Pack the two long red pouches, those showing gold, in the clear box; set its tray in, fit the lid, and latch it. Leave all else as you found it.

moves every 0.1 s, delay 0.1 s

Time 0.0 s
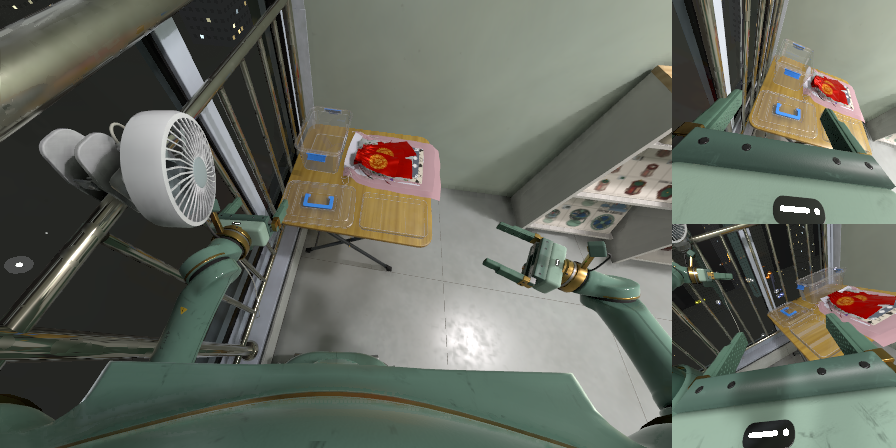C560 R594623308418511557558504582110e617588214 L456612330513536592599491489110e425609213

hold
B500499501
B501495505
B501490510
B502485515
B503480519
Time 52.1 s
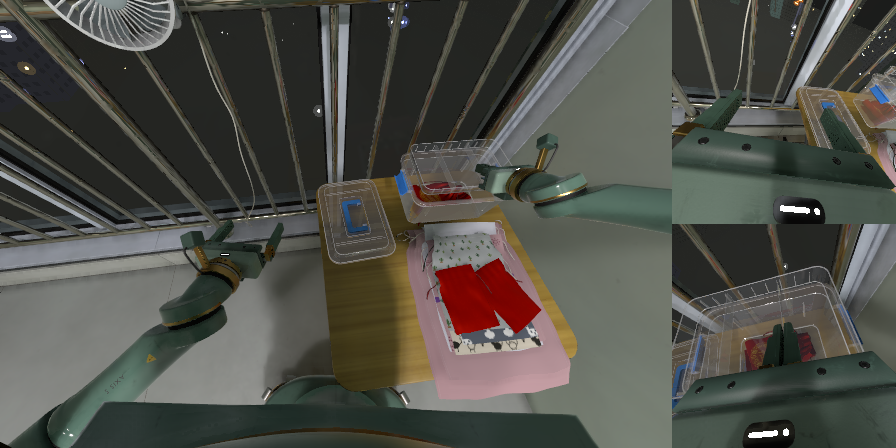C560 R596612358491554584599500511002e630539261 L456610313513536592599491489110e399598209

R500512499
R500513499
R500513500
R500512500
R500512499
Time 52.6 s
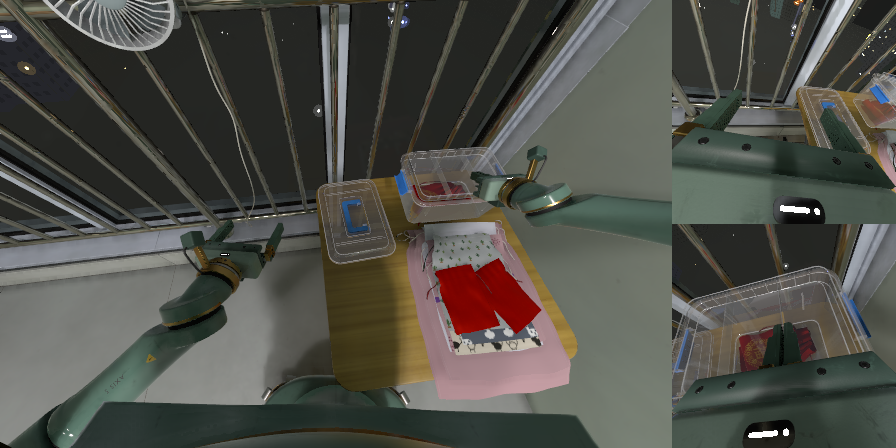C560 R596620358490554583599500511002e629544262 L456610313513536592599491489110e399598209

R500511499
R500510500
hold
R500501499
R500500499
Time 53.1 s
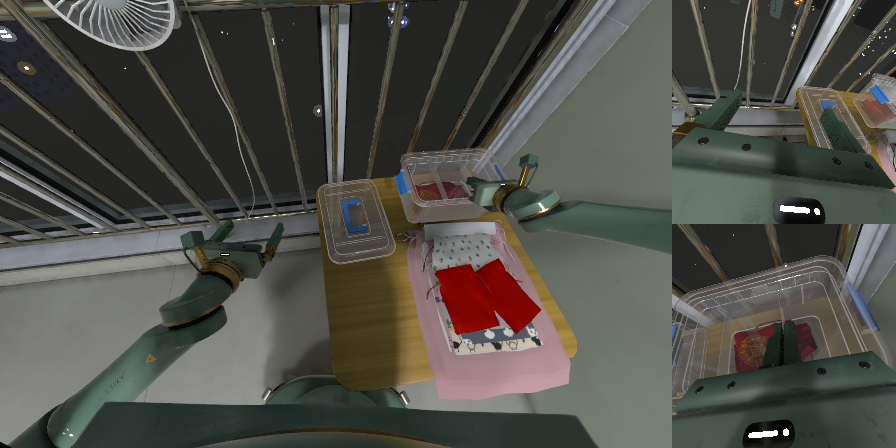C560 R596624358490554583599500511002e628547263 L456610313513536592599491489110e399598209

hold
hold
R500500500500500500522
hold
R500499500
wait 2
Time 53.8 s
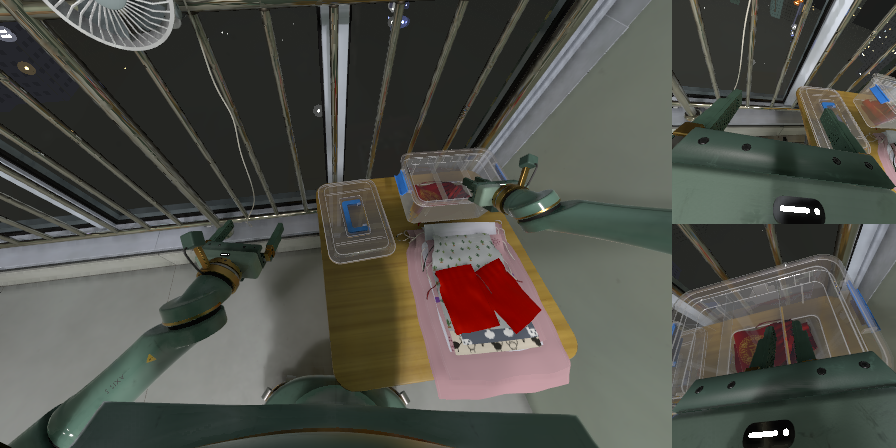C560 R596625358490555583599500511024e628547263 L456610313513536592599491489110e399598209

hold
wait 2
R500495499
R500488498
R500478497
R500469495
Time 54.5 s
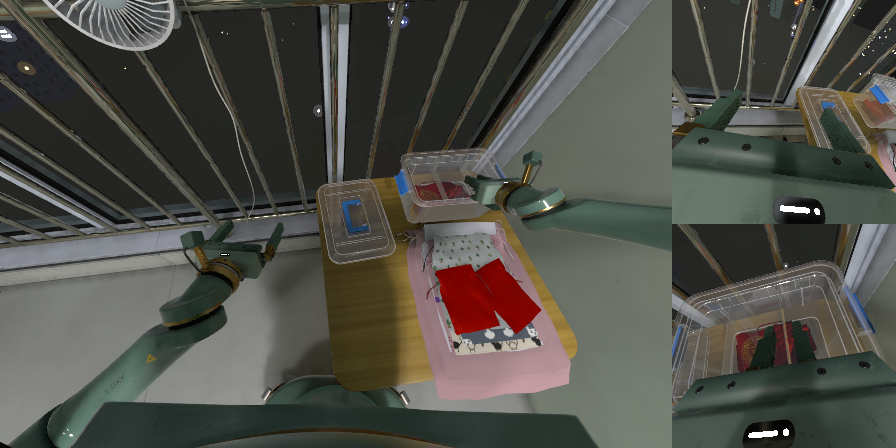C560 R596621358490554583599500511024e629546263 L456610313513536592599491489110e399598209

R493466493500499500504
R481469491499499500500
R468479489498499501506
R456490487497498502500
R449498486496498502507
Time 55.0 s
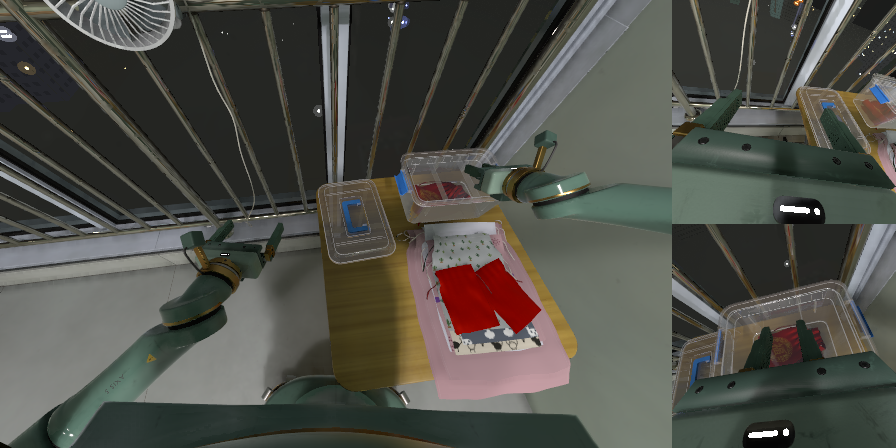C560 R587607353489556582599501513034e631537260 L456610313513536592599491489110e399598209

R447500486496498502500
R447500486496498502506
R448500486496498502500
R447500486496498502507
R448501485496499502500e476503529
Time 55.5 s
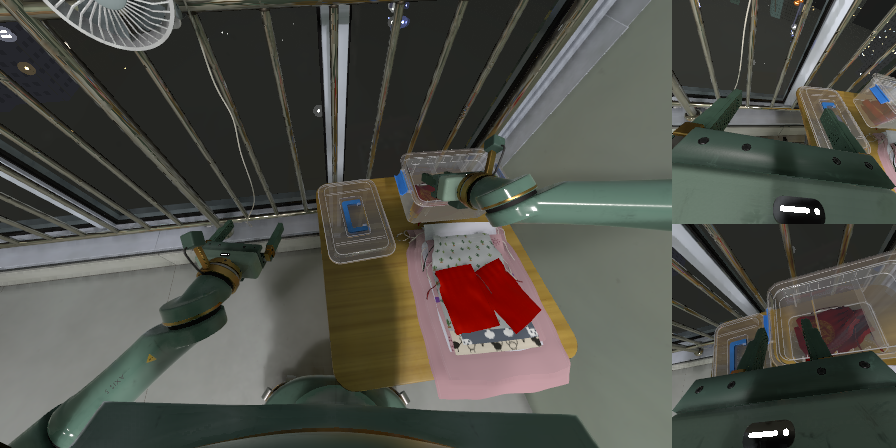C560 R558607345484561577599506516055e624537271 L456610313513536592599491489110e399598209

R449502486497499502507e473504529
R448504486497498502500e470507528
R454513490497498502508e469513525
R463528495497498502500
R477541500498499502505
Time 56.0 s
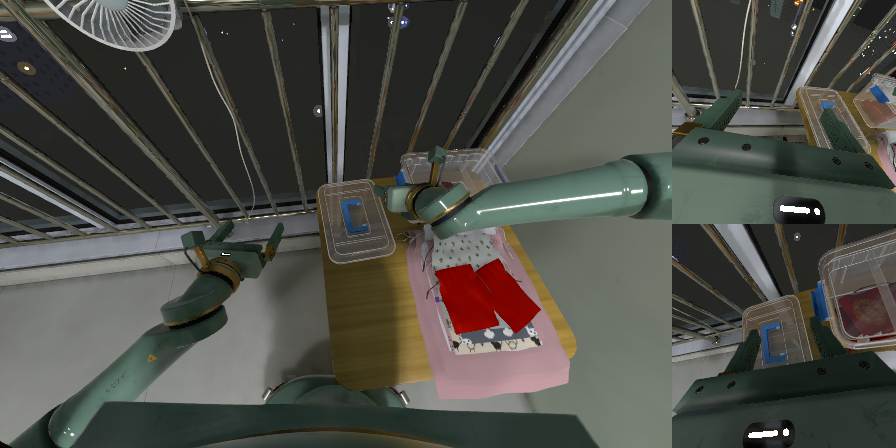C560 R532612339479565573598511518069e609542286 L456611313513536592599491489110e399598210

R492547505
R502547507500500500504
R505543507
R505534506
R505524505e494511499
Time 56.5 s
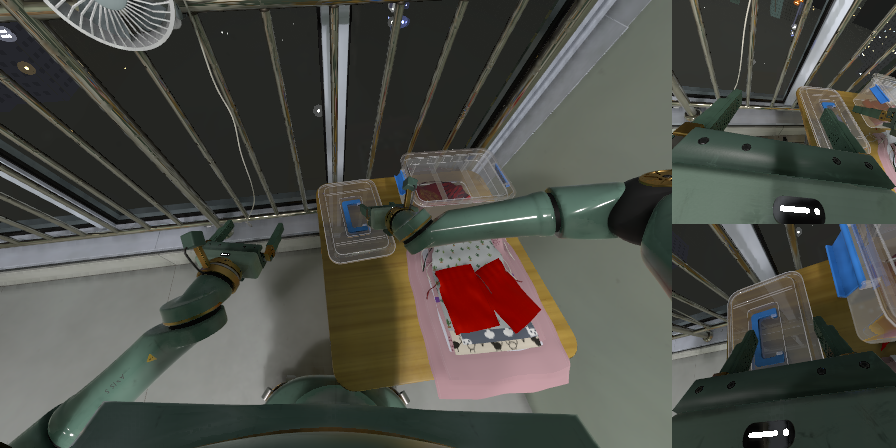C560 R529636341479566572598512518078e600557288 L456611313513536592599491489110e399598209

R503514503
R502505501
hold
hold
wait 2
R500503504
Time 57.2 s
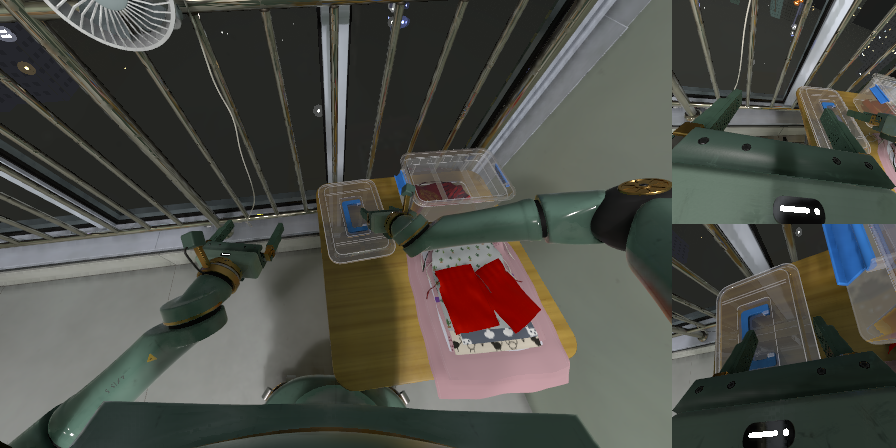C560 R530641343479566572598512518078e598560288 L456611313513536592599491489110e399598209

R501507508500499500500
R501510511
R502512511500499500500
R501513508
R501513505
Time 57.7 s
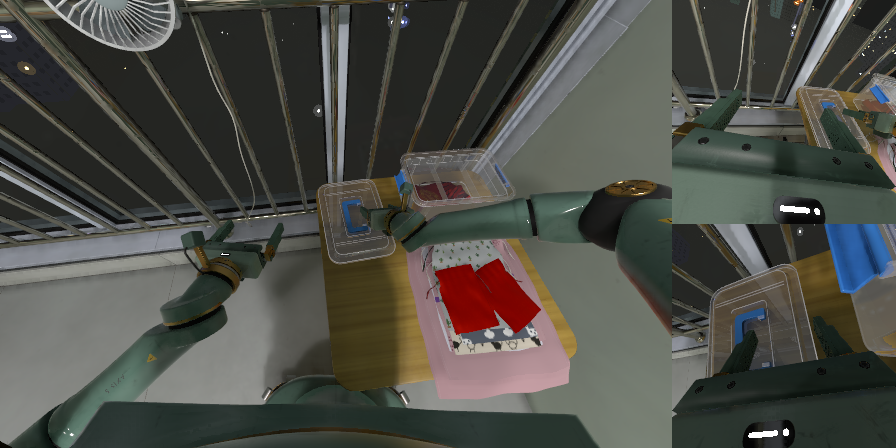C560 R530645347478566572597512519078e595562289 L456611313513536592599491489110e399598209

R500511502
R500509501
R500504500
R500501500
hold
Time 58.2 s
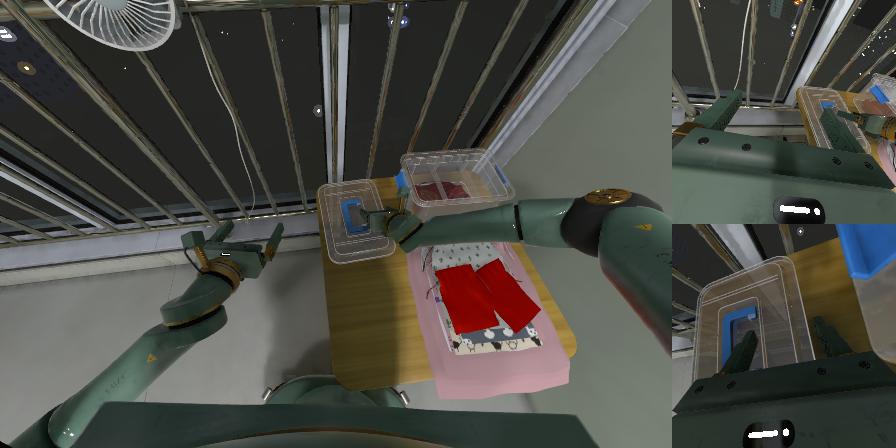C560 R531651349478566572597512520078e593566288 L456611313513536592599491489110e399598209

R500500500500500500460
R500499500500500500460
R500500499500500500460
R500500499500500500490
R500500499500500500490
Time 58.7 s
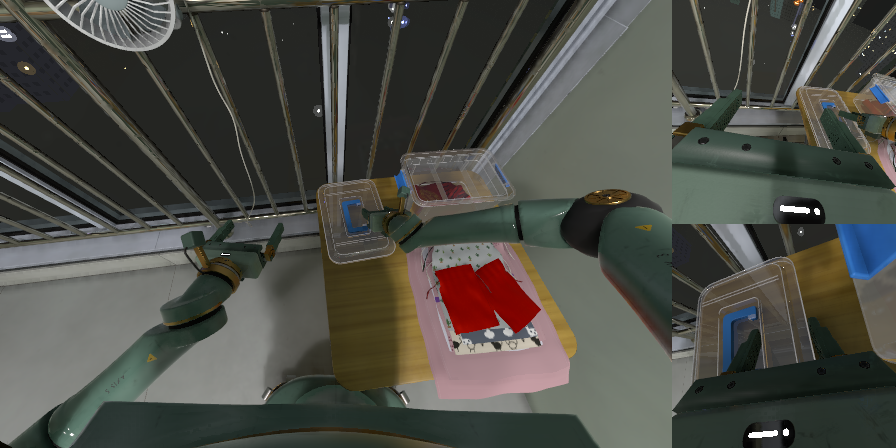C560 R531651349477566572597512520065e593566288 L456611313513536592599491489110e399598209

R500500499500500500490
hold
hold
R500500500
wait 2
R499492498
R499484496
R498474496500500500500
R497468494e509479505
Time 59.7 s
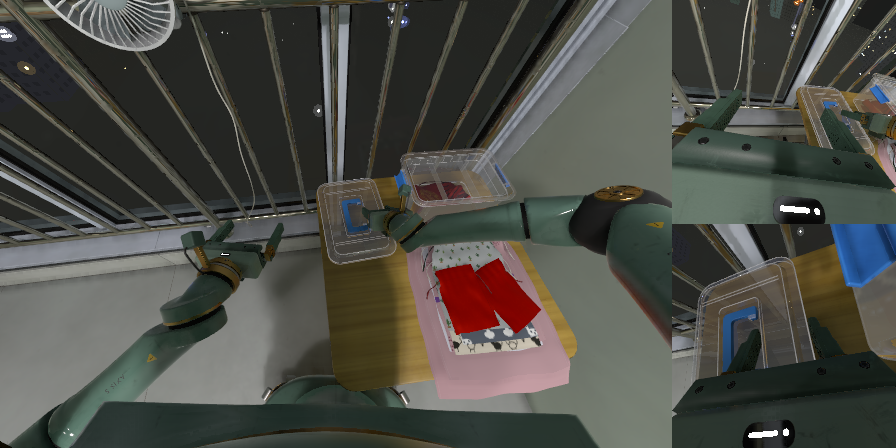C560 R530647347478566572597512519065e594564288 L456611313513536592599491489110e399598209

R497461493e511474504
R499455493e514471502
R500450493
R501448493
R505450493500503500500
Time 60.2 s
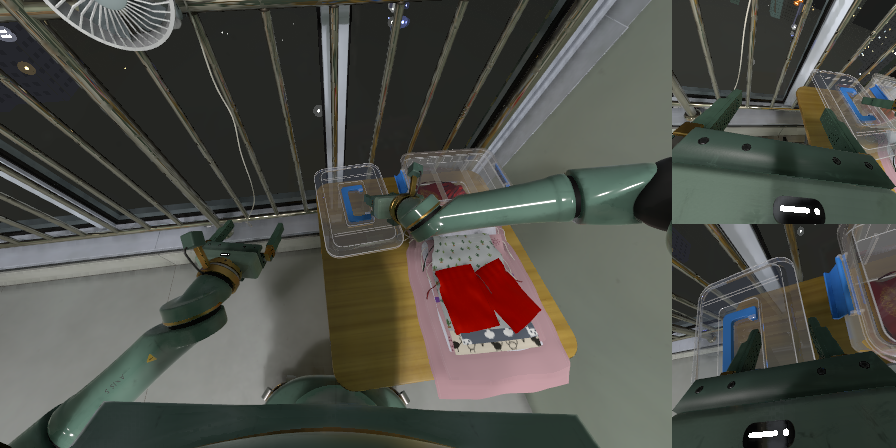C560 R530624344478566571597512520065e601550289 L456611313513536592599491489110e399598209

R511456492500507500500
R519471492500512500500
R526485492500516500500e509494494
R530494492501518501500e507501494
R530497492501519500500e506503495
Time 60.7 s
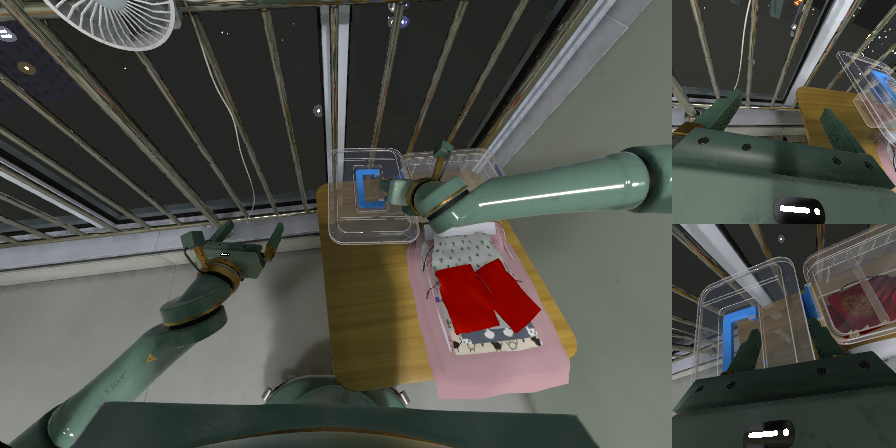C560 R539608339492566574599512501065e608540287 L456611313513536592599491489110e399598209

R529499493500519500500
R528499493500519500500
R528499493500519500500
R527499495500519500500
R526500496501519500500
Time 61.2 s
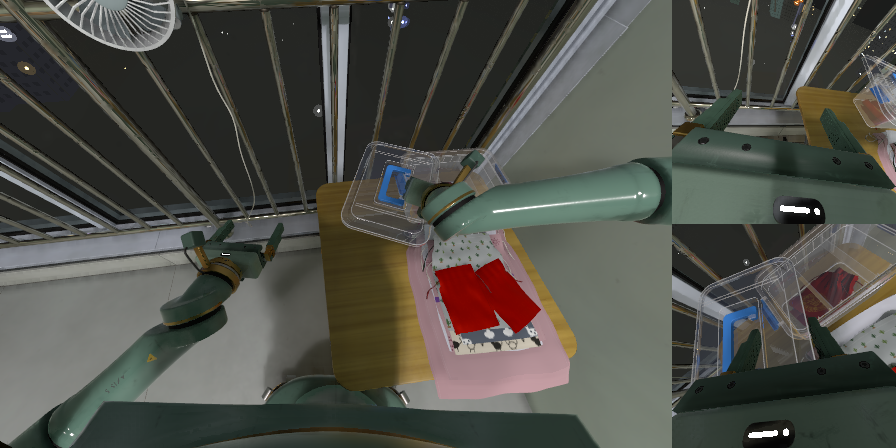C560 R554607336517566573594512467065e611543284 L456611313513536592599491489110e399598209

R525500497501519500500
R524500498500520500500
R522501499500520500500e495499505
R521501500500519500500
R521501501501519500500
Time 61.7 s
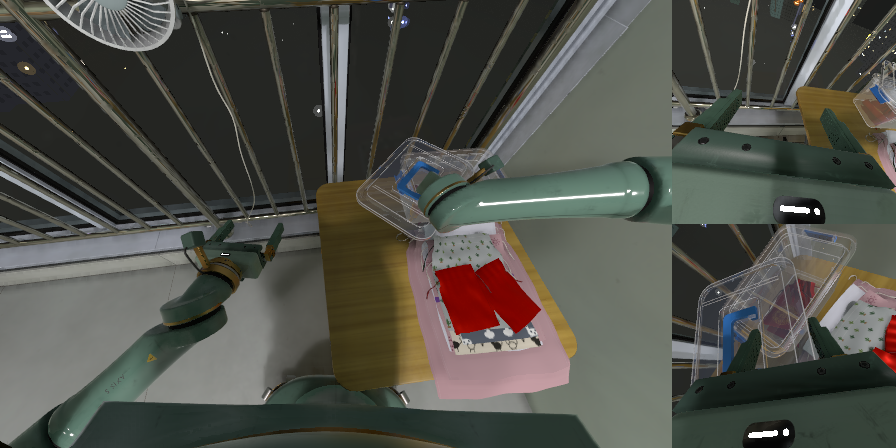C560 R567608335541566562576512437065e610544285 L456611313513536592599491489110e399598209

R520501502501519500500
R519502503500518500500
R519503505500518500500
R519503507501519500500
R517504508501519501500
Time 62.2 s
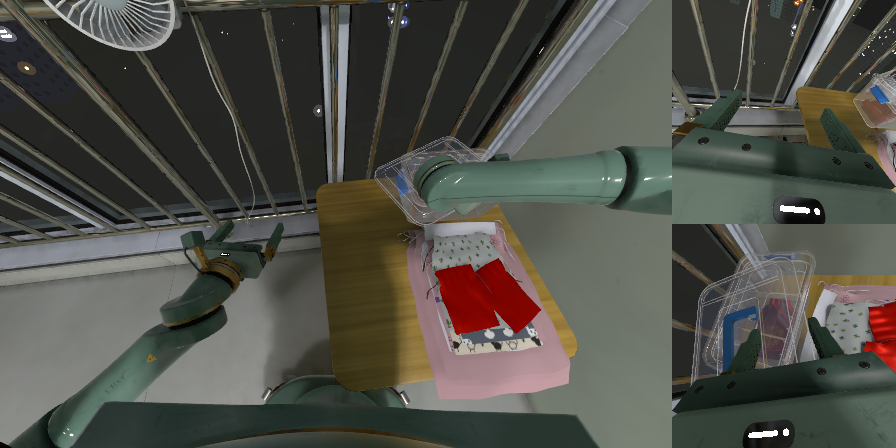C560 R578610337560566544550512414065e607544287 L456611313513536592599491489110e399598209

R516505509500518501500
R516505510500518500500
R515504510501517500500
R511503508501514500500
R509502506500510500500
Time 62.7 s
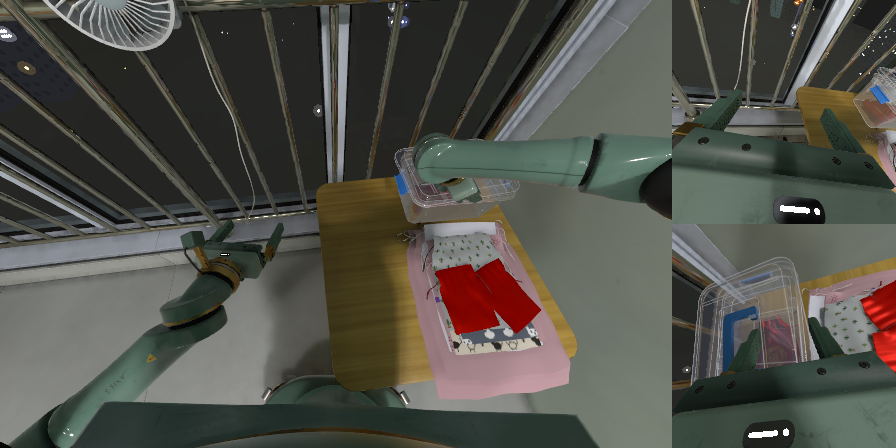C560 R586613342572566522518512402065e601546290 L456611313513536592599491489110e399598209

R505501504501505500500
hold
hold
hold
hold
R501503499
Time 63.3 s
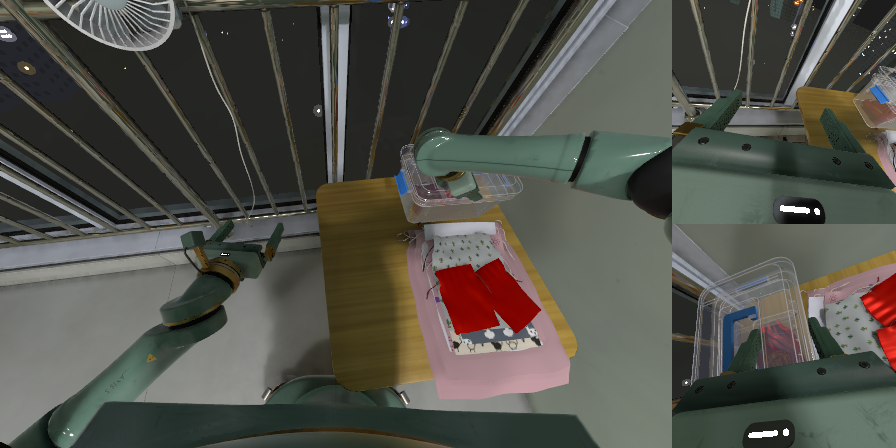C560 R588613344573566517512513402065e599547292 L456611313513536592599491489110e399598209

R501506499
R501508499499500499500
R500508500
R500507500
R500505500
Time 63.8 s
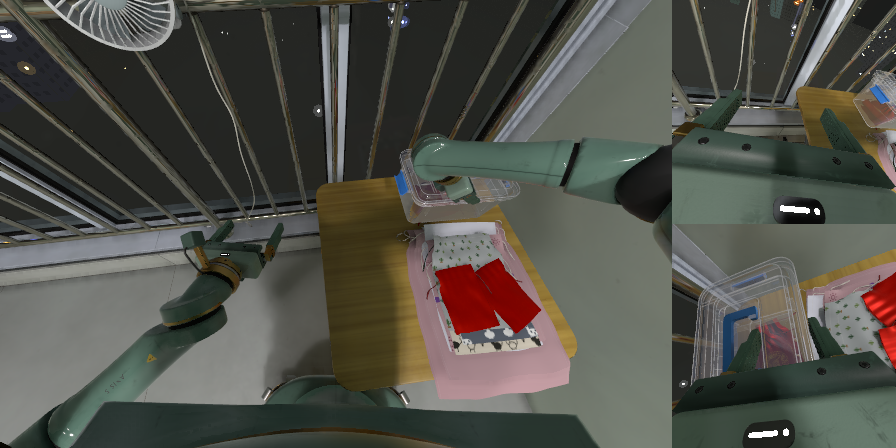C560 R589617344574566516512511401065e598549292 L456611313513536592599491489110e399598209

R500503499
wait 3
R500499500
hold
hold
R500499500500500500515
hold
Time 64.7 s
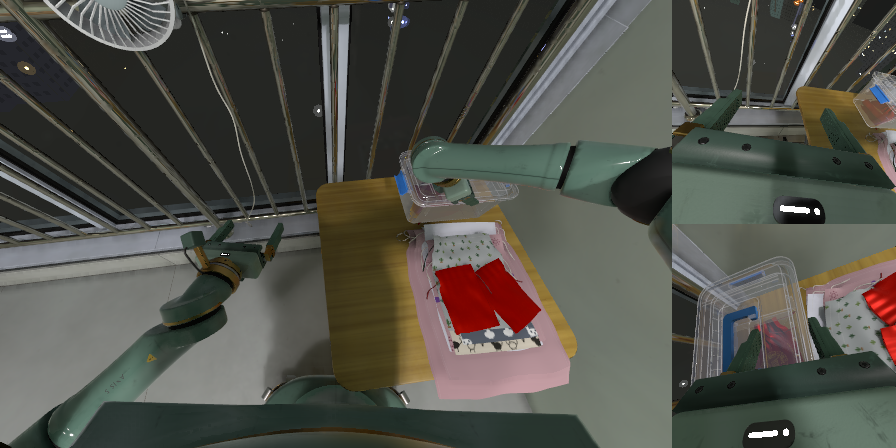C560 R589619344573566517512512401065e597550292 L456611313513536592599491489110e399598209

hold
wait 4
R500499499
R500498499
R500491499501500500500
R501483500501499500495
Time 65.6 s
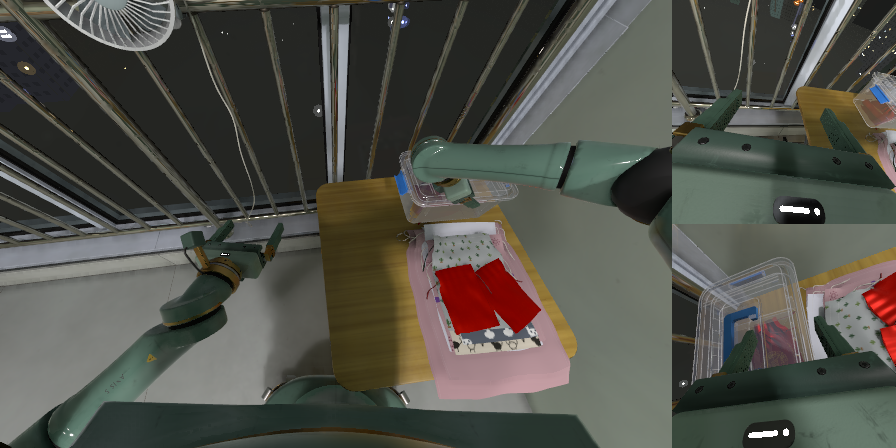C560 R589618344573566517512511401080e597550292 L456611313513536592599491489110e399598209

R504477500500496499500
R509475501498493497488
R515483503497488495500
R519493504497485494492
R520498504497484493500
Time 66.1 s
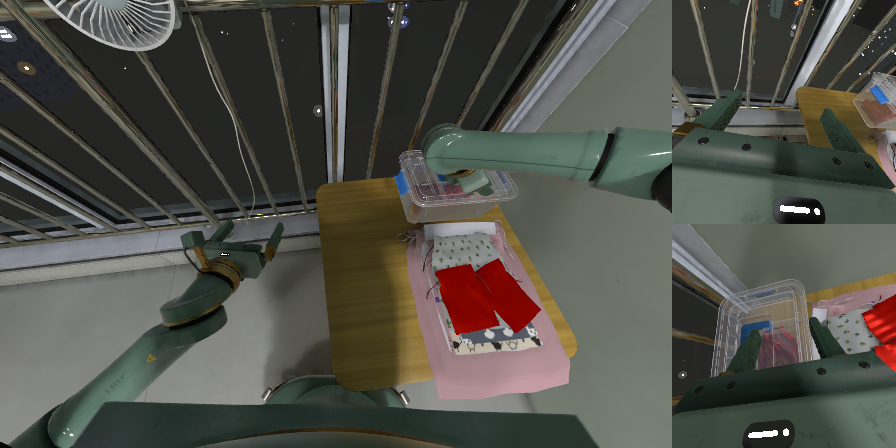C560 R592608345574563524523509403067e604544289 L456611313513536592599491489110e399598209

R520498504497483492492
R519497504497482492500
R519497504497483493492
R518498504496483493500e517493485
R518498504496483493492
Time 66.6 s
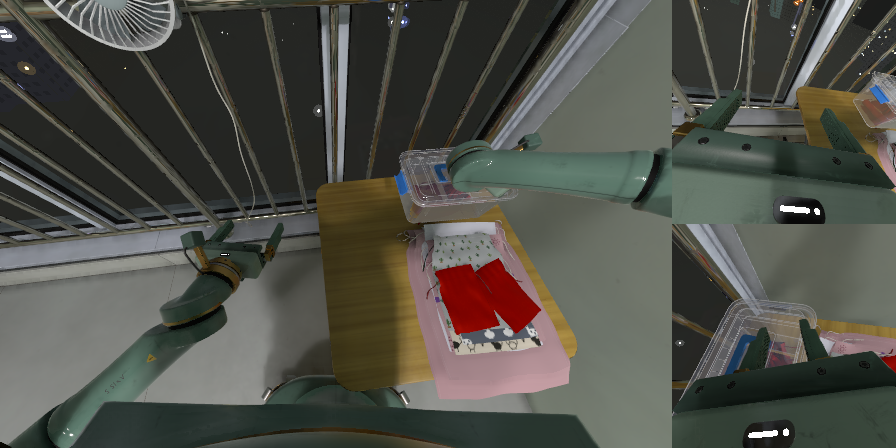C560 R603607347571556543553499415043e614544281 L456611313513536592599491489110e399598209

R518498504497483493500
R517498504497483493492
R517498504497483493500
R517498504497483493492
R518498504497483493500
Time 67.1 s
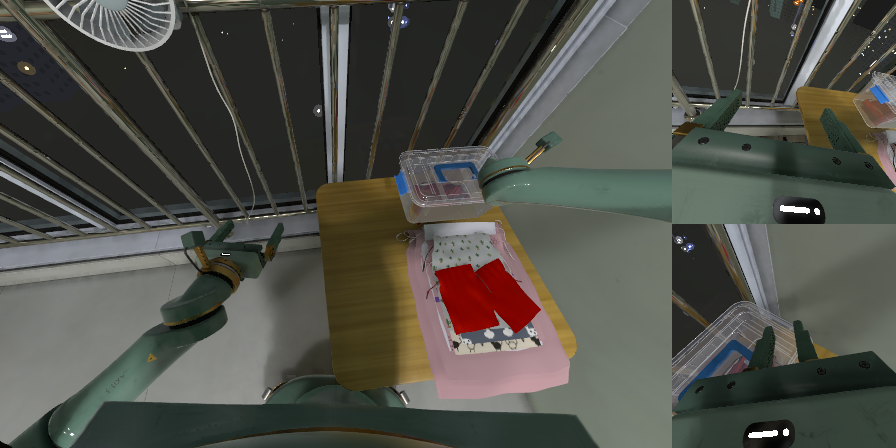C560 R612607350561550561576485436027e623541273 L456611313513536592599491489110e399598209

R518499503497483493492 L501500500500500500491
R517499503497483493500 L507502501500502499500
R517499503497483493496e513499478 L515503503501504497479
R516501503498483492500e512502478 L527506506501506495500
R515502504499483492495e510505479 L536509508501508494477
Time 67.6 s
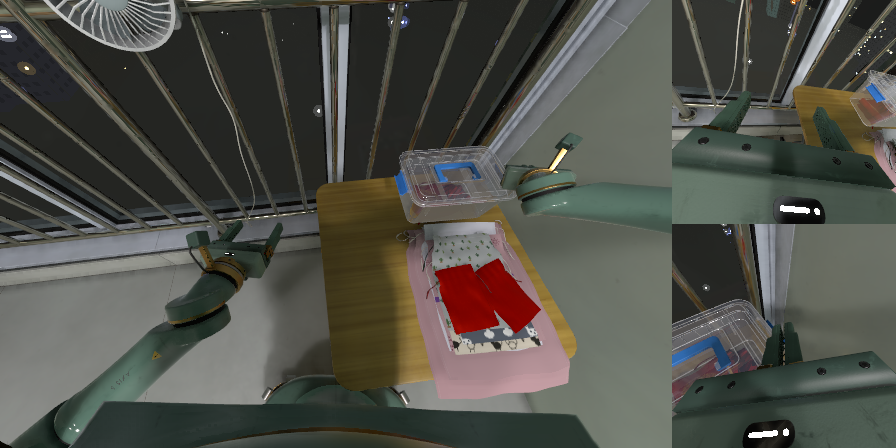C560 R622606352546547575589471464004e630539262 L459612314517535592598489486080e400598211

R513504504499483492500 L543512510501509493500
R511504504500483491500 L548513511500510493481
R508506504502483491500 L550513512500510493500
R507508504503484491500 L550513513501510493483
R505509503503484491500 L550513514501509494500
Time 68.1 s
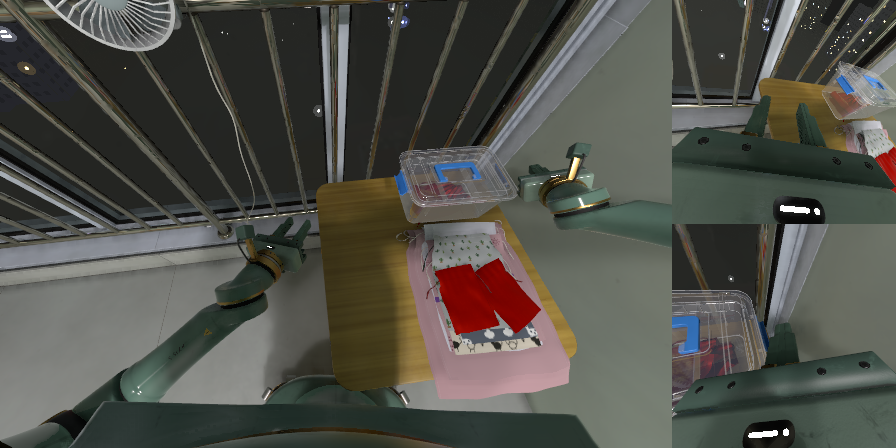C560 R628609355528541587589455493000e634541254 L482618320535531588593477471037e410605221

R503509503503484491500 L549513515500508494489
R503509503504484491500 L549513516500507495500
R503509504504484491500 L548512516500506496492
R502510503504484490500 L547510518500505497500e539504522
R501510503504484490500 L547509520500504497500
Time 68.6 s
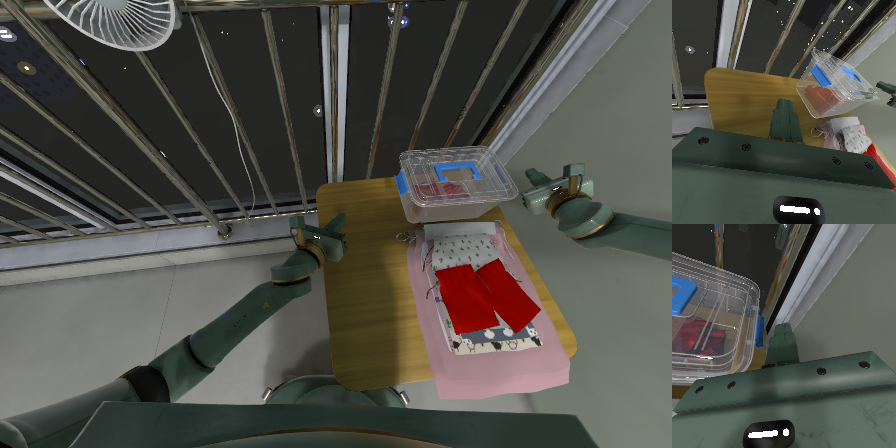C560 R630614357507533594579441514000e633546253 L508625328549526583586469459000e427610234

R501510503504484491500 L546508522
R502510502504483491500 L544506522
R502510502503483490500 L539505520
R501510502503484490500 L534504518
R500509501503487493500 L525503513
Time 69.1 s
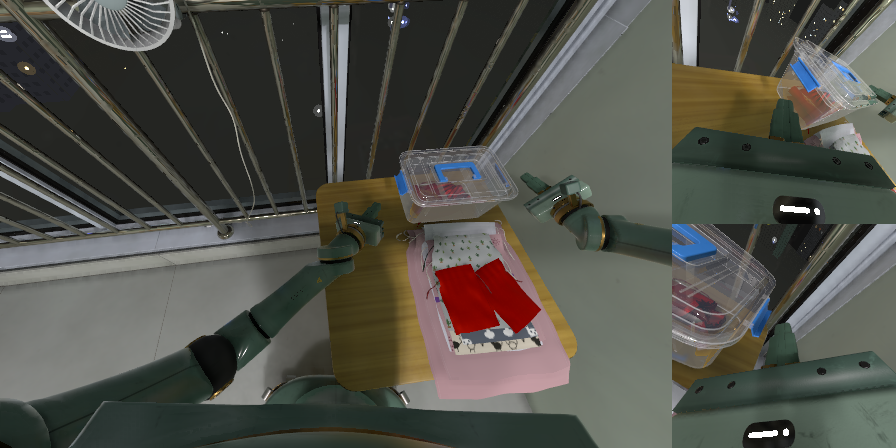C560 R632620358484527595560426531000e629552258 L532629340553524581583467455000e451609245

R500507500502491495500 L517502508
R500503500501495497500 L507501504
L502500501
hold
R500498500
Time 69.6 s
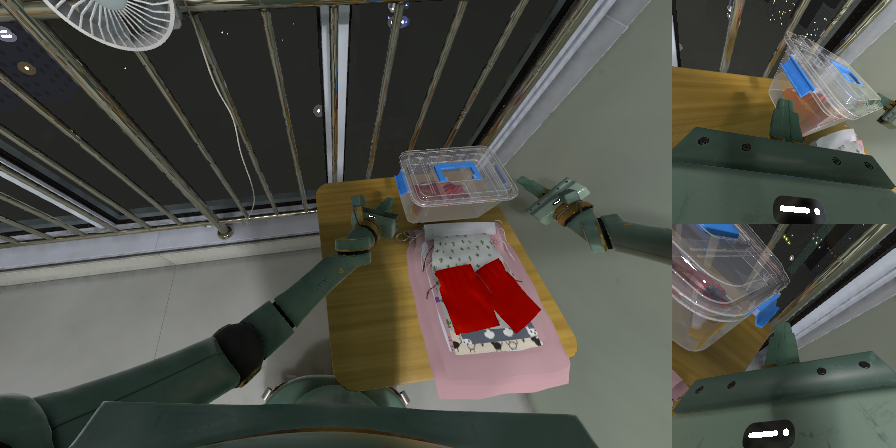C560 R632624359472526592549421537000e625557263 L540630345553524581583467455000e460606249

hold
hold
hold
R500505500
R500510500
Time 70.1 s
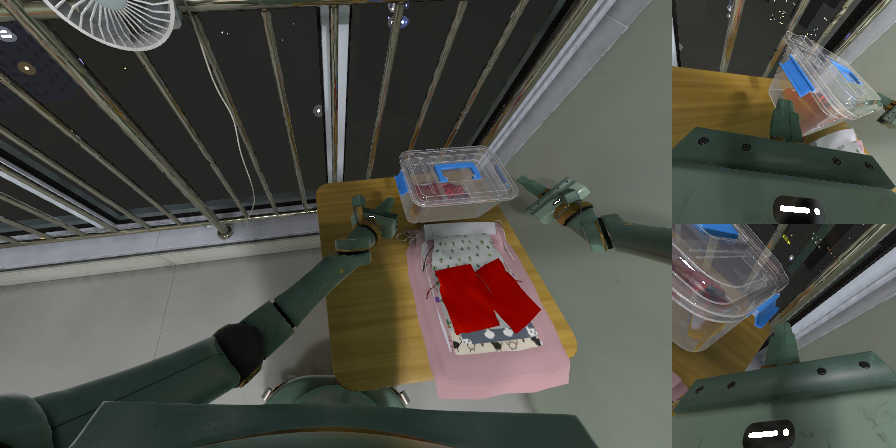C560 R632624359472526593549421537000e625556263 L540630345553524581583467455000e460606249

R500508500 Le493500506
R500502499 Le487498514
Le484496519
L500499500e484495521
Le484493523
